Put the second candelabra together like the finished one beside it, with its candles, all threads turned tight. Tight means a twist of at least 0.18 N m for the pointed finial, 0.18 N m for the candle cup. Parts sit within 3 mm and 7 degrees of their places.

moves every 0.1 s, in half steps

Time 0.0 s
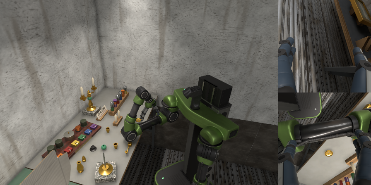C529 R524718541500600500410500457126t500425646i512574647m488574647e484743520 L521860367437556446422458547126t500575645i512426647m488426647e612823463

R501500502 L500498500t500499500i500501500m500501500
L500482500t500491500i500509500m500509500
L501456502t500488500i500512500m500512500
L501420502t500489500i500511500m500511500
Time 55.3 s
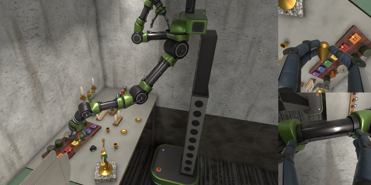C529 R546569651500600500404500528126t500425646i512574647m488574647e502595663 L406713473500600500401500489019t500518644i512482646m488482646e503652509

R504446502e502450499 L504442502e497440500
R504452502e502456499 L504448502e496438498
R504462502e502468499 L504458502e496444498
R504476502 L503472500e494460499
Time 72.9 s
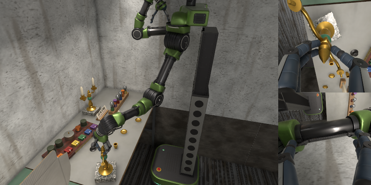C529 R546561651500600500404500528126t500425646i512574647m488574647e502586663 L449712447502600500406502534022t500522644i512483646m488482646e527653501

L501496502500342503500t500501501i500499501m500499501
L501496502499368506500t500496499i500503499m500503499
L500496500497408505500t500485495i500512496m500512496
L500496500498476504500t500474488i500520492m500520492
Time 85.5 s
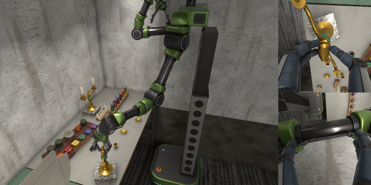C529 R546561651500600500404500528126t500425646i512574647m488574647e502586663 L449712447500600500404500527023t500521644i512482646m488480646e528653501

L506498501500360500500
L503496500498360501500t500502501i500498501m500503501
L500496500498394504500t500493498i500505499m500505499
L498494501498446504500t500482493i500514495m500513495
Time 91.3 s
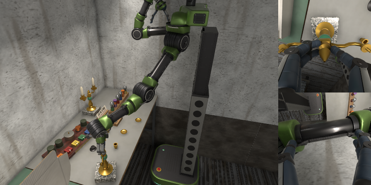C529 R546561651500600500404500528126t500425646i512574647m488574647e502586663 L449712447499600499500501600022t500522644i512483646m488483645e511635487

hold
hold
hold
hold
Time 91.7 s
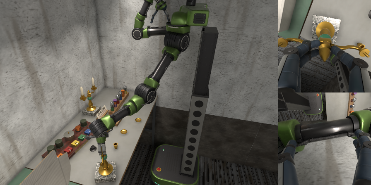C529 R547561651500600500404500528126t500425646i512574647m488574647e502586663 L449712447500600499486501599023t500522644i512482646m488482645e514638489

hold
L503498503500498500500
L503498503500468500500t500499499
L503498503498432501500
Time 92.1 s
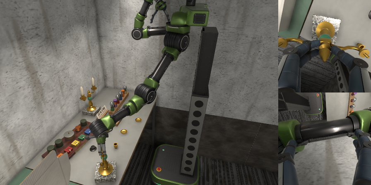C529 R546561651500600500404500528126t500425646i512574647m488574647e502586663 L449712447500600499483501599023t500522644i512482646m488482645e514639489

L503498503500426503500
hold
L503496503501474502500t500499500
hold
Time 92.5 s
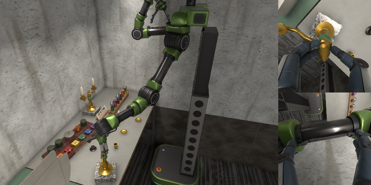C529 R547561651500600500404500528126t500425646i512574647m488574647e502586663 L449712447500600499453501588023t500522643i512482646m488481645e519644492

hold
hold
L503498503501500502500
L503498503503500500500t500500502i500502501m500497502
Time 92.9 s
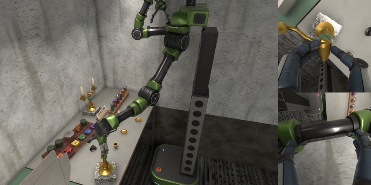C529 R546561651500600500404500528126t500425646i512574647m488574647e502586663 L449712447500600499452501588023t500521644i512482646m488481645e519644493

Lt500499502
Lt500498501m500498501
Lt500496501i500499500
Lt500495498i500505498m500505498
Lt500487494i500512495m500512496
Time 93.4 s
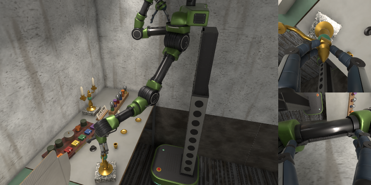C529 R546561651500600500404500528126t500425646i512574647m488574647e502586663 L449712447500600500452500588021t500519646i512482647m488479646e519644492

L504498502500502500500t500489495i500512496m500510497
L504496502500514500500
L504496502500528500500t500488495i500513496m500510497
L504496505500540500500t500485493i500515494m500512496
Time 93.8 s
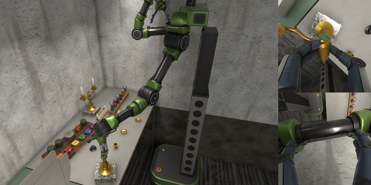C529 R546561651500600500404500528126t500425646i512574647m488574647e502586663 L449712447500600500457500590018t500518644i512484646m488482646e518643492

L504496505500544500500t500482492i500517493m500514495
L505496503501544502500t500480491i500519493m500515495
L505496503501540502500t500478489i500521491m500517493
L504496502501530502500
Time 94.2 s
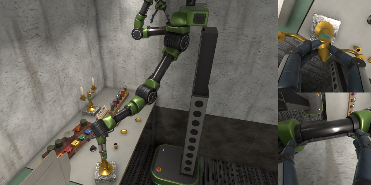C529 R546561651500600500404500528126t500425646i512574647m488574647e502586663 L449712447500600500478500597018t500518644i512484646m488483646e515640489

Lm500516494
L503496503
hold
hold
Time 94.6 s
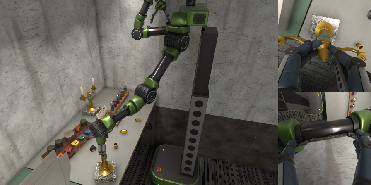C529 R546561651500600500404500528126t500425646i512574647m488574647e502586663 L449712447500600500485500599017t500517644i512485646m488482646e514638489

hold
hold
hold
L504494505
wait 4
Lt500484493i500515494m500513495
Lt500494498i500505499m500505499
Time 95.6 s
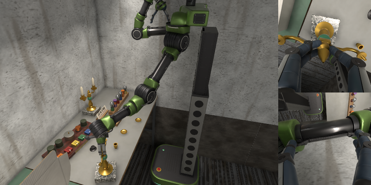C529 R546561651500600500404500528126t500425646i512574647m488574647e502586663 L449712447500600500485500599018t500518644i512484646m488482646e514638489

Lt500501500i500499500m500499500
L505496503t500502500i500498500m500498500
Lt500503500i500498500m500498500
hold
Lt500501500
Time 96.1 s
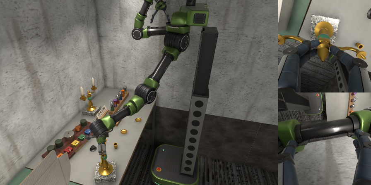C529 R546561651500600500404500528126t500425646i512574647m488574647e502586663 L449712448500600500485500599024t500521644i512481647m488479646e514638489

Li500500499
L503496503500494500500t500499500
L503496503500462500500
L501496502500430500500
L504496502500430500500
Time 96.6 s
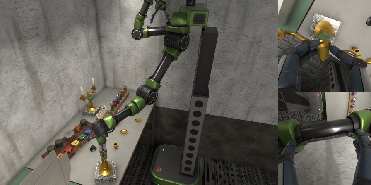C529 R546561651500600500404500528126t500425646i512574647m488574647e502586663 L449712448500600500466500594023t500520644i512480646m488479646e516641490

Li500501500
hold
L503498503
hold
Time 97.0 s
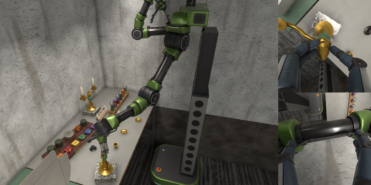C529 R546561651500600500404500528126t500425646i512574647m488574647e502586663 L449712448500600500453500588024t500520644i512480646m488479646e519644492

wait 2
L504498502t500499501i500499500m500503500
Lt500498501m500504500
hold
Lt500501500m500499500
Lt500491497i500509498m500507498
Lt500480491i500517494m500516494
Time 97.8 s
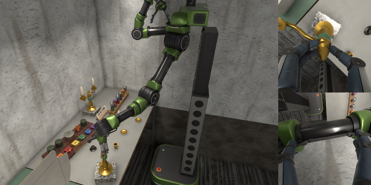C529 R546561651500600500404500528126t500425646i512574647m488574647e502586663 L449712448500600500453500588019t500517644i512480646m488483646e519644492

L501498502500502500500t500477489i500520493m500519493
L501496502500514500500m500516493
L501496502500526500500t500478489i500520493m500518493
L503496500500538500500t500477489
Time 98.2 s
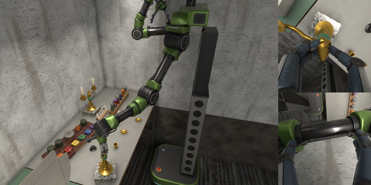C529 R546561651500600500404500528126t500425646i512574647m488574647e502586663 L449712448500600500459500591016t500516644i512481646m488484645e518643492

L503496500500544500500
L503496500501544502500
L501496502501540502500t500478490i500518493m500516494
L501496502501528502500
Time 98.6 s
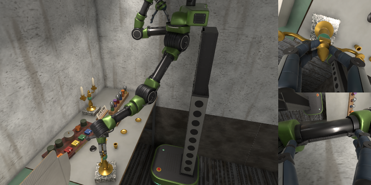C529 R546561651500600500404500528126t500425646i512574647m488574647e502586663 L450712448500600500480500598016t500516644i512482646m488484645e515639489

Lt500479490
L501494502500508500500
hold
Lt500480491i500517494m500515494
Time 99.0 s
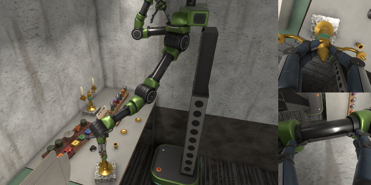C529 R546561651500600500404500528126t500425646i512574647m488574647e502586663 L450712448500600500485500599016t500516644i512482646m488484646e514638489

hold
Lt500485494i500513496m500512496
Lt500495498i500504499m500504499
Lt500501500i500499500m500499500
L501496502t500502500i500498500m500498500
Lt500503500i500497500m500497500
hold
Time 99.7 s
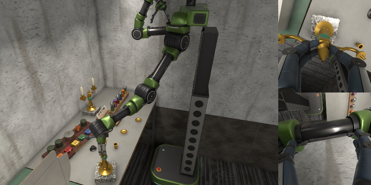C529 R546561651500600500404500528126t500425646i512574647m488574647e502586663 L449712448500600500485500599022t500519644i512479646m488481646e514638489

hold
Li500500499
L504498502500494500500i500501500
L504498502500462500500m500499499
L503498500500430500500
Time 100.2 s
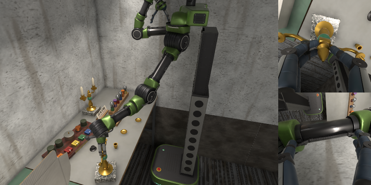C529 R546561651500600500404500528126t500425646i512574647m488574647e502586663 L449712448500600500477500597024t500520644i512479646m488480646e514639489

L501498502500432500500
L503496503501452502500t500501500i500499500m500499501
Lt500502501m500498501
hold
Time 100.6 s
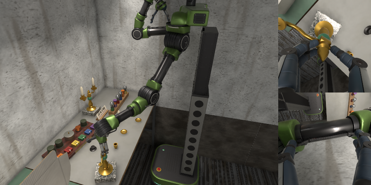C529 R547561651500600500404500528126t500425646i512574647m488574647e502586663 L449712448500600501453500588027t500522645i512478646m488478646e519644492

Lt500502500i500499500
Lt500502500
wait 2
L503498500t500497500i500504500m500503500
Lm500504500
Lt500496500i500504500
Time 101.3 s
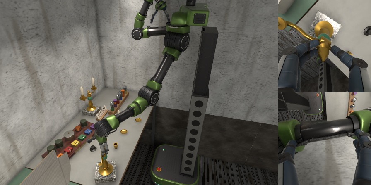C529 R546561651500600500404500528126t500425646i512574647m488574647e502586663 L449712448500600501452499588025t500522645i512480646m488480646e519644492

Lt500496500i500505500m500504500
Li500499500m500504500
Lt500496499i500504499m500503499
Lt500485494i500513495m500511496
Lt500478490i500519493m500517493
L504496502498504501500t500484493i500514495m500513495
L504496502498514501500t500484493i500515495m500514495
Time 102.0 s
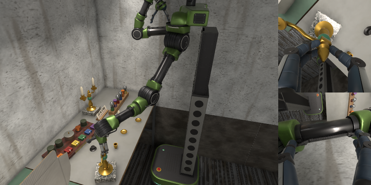C529 R546561651500600500404500528126t500425646i512574647m488574647e502586663 L449712448500600500452500588018t500518644i512482646m488483646e519644492

L504496502500528500500i500514495
L503496503500538500500
L503496503500544500500
L503496503500544500500t500482492i500517494m500514495
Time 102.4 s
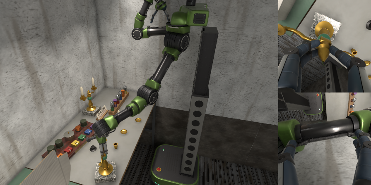C529 R546561651500600500404500528126t500425646i512574647m488574647e502586663 L449712448500600500467500594018t500517644i512482646m488484646e517641491

L503496503500540500500t500480491i500519493m500515494
L503496503500530500500t500478490i500521492m500517493
Li500520492m500516493
Lt500479490
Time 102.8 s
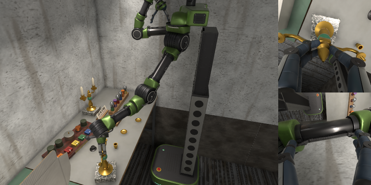C529 R546561651500600500404500528126t500425646i512574647m488574647e502586663 L450712448500600500484500599017t500517644i512482646m488484646e514639489

Lm500516494
hold
hold
L501494502500510500500
L501494502500520500500t500480491
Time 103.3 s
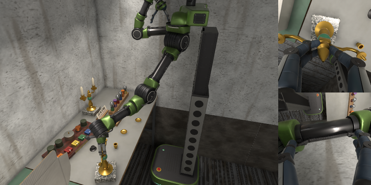C529 R546561651500600500404500528126t500425646i512574647m488574647e502586663 L450712448500600500486500599017t500517644i512482646m488484646e514638489

L503494503500530500500
L503496503501534502500
L503496503501534502500
L503494503501530502500
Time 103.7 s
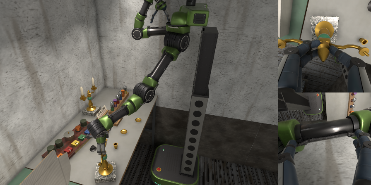C529 R546561651500600500404500528126t500425646i512574647m488574647e502586663 L450712448500600500501500600016t500517644i512483646m488485646e511635487

L503494503500522500500t500481492i500518493m500514494
hold
hold
hold
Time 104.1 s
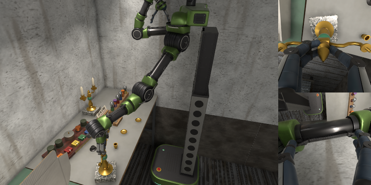C529 R546561651500600500404500528126t500425646i512574647m488574647e502586663 L450712448500600500509500600016t500517644i512482646m488485645e510634487

hold
L503496503500500500500
hold
hold
hold
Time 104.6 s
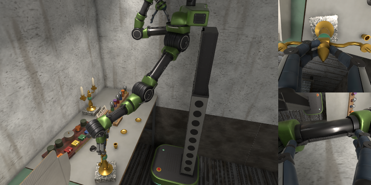C529 R546561651500600500404500528126t500425646i512574647m488574647e502586663 L450712448501600499509501600017t500517644i512482646m488485646e510634487

Lt500485494i500515495m500511496
Lt500493498i500507498m500505499
Lt500501500i500499500m500499500
Lt500502500i500498500m500498500
Lt500503500i500498500m500497500
hold
L504498502i500499500
L504498502
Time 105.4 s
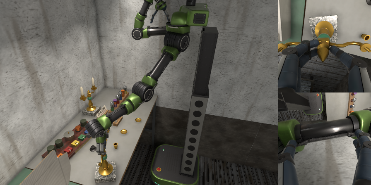C529 R546561651500600500404500528126t500425646i512574647m488574647e502586663 L450712448500600500509500600024t500521644i512479647m488481646e510634487

L504498502500498500500m500500499
L501496502501472502500t500499500
L500496500501434502500
L500496500500402500500
L500496500500382500500
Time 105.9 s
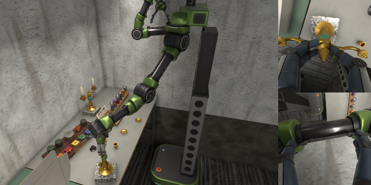C529 R546561651500600500404500528126t500425646i512574647m488574647e502586663 L449712447500600500484500599024t500520645i512479647m488481645e514638489

L501496502501376502500
L501496502500372503500t500499499
L504496502500372503500m500501500
L503496503500372503500
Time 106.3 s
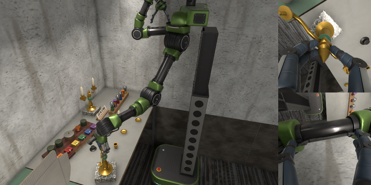C529 R546561651500600500404500528126t500425646i512574647m488574647e502586663 L449712447501600499427501568024t500520644i512479647m488481645e523648496

L503496503501372502500
L504496502501374502500t500501500i500498500m500497501
L503496500500402503500t500508501i500493500m500491501
Lt500511501i500493500m500491501
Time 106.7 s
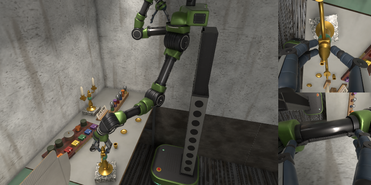C529 R546561651500600500404500528126t500425646i512574647m488574647e502586663 L449712447501600500401501510029t500523644i512476647m488478646e530655504

L500496503500472503500t500508501
L501498502
Lm500498500
Lt500499500
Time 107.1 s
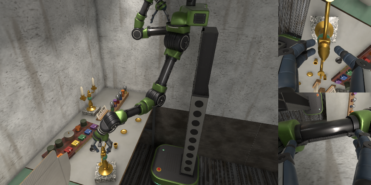C529 R546561651500600500404500528126t500425646i512574647m488574647e502586663 L449712447500600500400500498042t500531645i512471647m488472647e531656506

L503508500
L504518499
L506526498
L504528499
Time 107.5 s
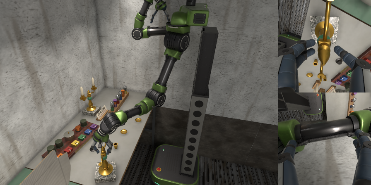C529 R546561651500600500404500528126t500425646i512574647m488574647e502586663 L449714447500600500400500498042t500530645i512471647m488471647e531656506

L503522500
hold
hold
Lt500498500i500503500m500503500
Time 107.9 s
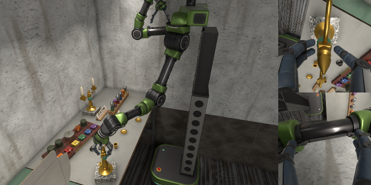C529 R546561651500600500404500528126t500425646i512574647m488574647e502586663 L449717447500600500400500498042t500530645i512471647m488471647e530656506

L504498502t500489500i500511500m500511500
Lt500495499i500504499m500504499
Lt500499500i500502500m500501500
Lt500499500i500501500m500501500
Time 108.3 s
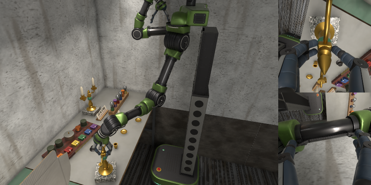C529 R546561651500600500404500528126t500425646i512574647m488574647e502586663 L449717447500600500400500498031t500524645i512477646m488476646e531656506

Lt500487496i500511497m500510497
Lt500476491i500519494m500519494
Lt500471486i500524491m500523491
hold
L501496502500494500500i500523491
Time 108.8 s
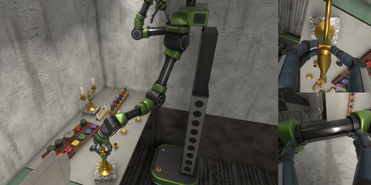C529 R546561651500600500404500528126t500425646i512574647m488574647e502586663 L449717447500600500400500498024t500520644i512479646m488479646e531656506

L503496500500488500500
L503496500498482501500
L504496502498478501500
L504496502498476501500
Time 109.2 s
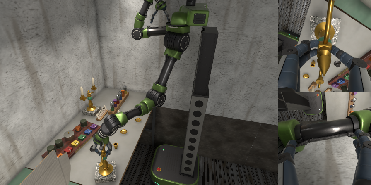C529 R546561651500600500404500528126t500425646i512574647m488574647e502586663 L449717447500600500401500489024t500520644i512480646m488479646e531656506

L503496500500476500500
L503496500500480500500
hold
hold
